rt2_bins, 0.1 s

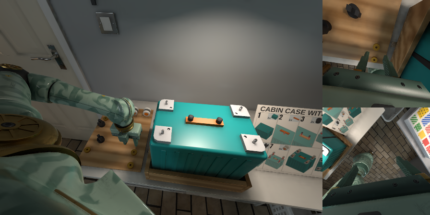R 415 -391 500, 0 0 -100, 0 -100 0, 110. L 294 340 107, 0 0 -100, 47 -88 0, 40. Base. Head 38 45. Camera 143 50 625, 56 43 -71, 61 -79 0

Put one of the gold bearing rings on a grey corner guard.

0 128 128 128 128 128 128 0 128 128 125 128 129 126 162 128 128 128 128 128
